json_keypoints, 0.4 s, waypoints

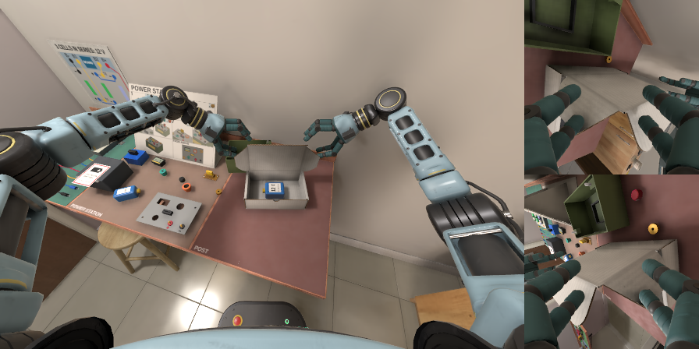R 587 -168 993, 8 75 -66, -23 -63 -74, 61, tips 18 -38 131, 19 38 131, -19 38 131, -19 -38 131. L 587 77 993, 7 -74 -66, 22 -64 74, 61, tips 19 39 131, 19 -39 131, -19 -38 131, -19 38 131. Base. Camera 131 1 1370, 65 1 -76, 1 -100 0
{"right": {"points": [578.0, -257.5, 1072.2, 596.3, -142.5, 1022.5, 578.0, -193.7, 962.9], "thumb": [18.4, -38.5, 130.9], "index": [18.6, 38.4, 131.1], "middle": [-18.6, 38.5, 131.0], "ring": [-18.6, -38.3, 131.0]}, "left": {"points": [578.7, 166.7, 1072.3, 596.2, 51.6, 1022.4, 578.2, 103.2, 962.7], "thumb": [18.6, 38.6, 130.9], "index": [18.6, -38.5, 131.3], "middle": [-18.6, -38.4, 131.2], "ring": [-18.6, 38.1, 131.0]}, "base": [0.0, 0.0, 0.000]}

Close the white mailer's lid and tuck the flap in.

{"right": {"points": [568.9, -244.4, 1068.1, 591.2, -129.8, 1019.0, 563.5, -178.1, 960.3], "thumb": [18.4, -38.8, 130.7], "index": [18.6, 38.7, 131.1], "middle": [-18.6, 38.2, 130.9], "ring": [-18.6, -38.7, 131.0]}, "left": {"points": [569.5, 153.8, 1066.9, 591.3, 39.0, 1018.0, 563.7, 87.5, 959.1], "thumb": [18.6, 38.8, 130.9], "index": [18.6, -38.9, 131.3], "middle": [-18.6, -38.1, 131.1], "ring": [-18.6, 38.4, 131.0]}, "base": [0.1, 0.0, 0.000]}
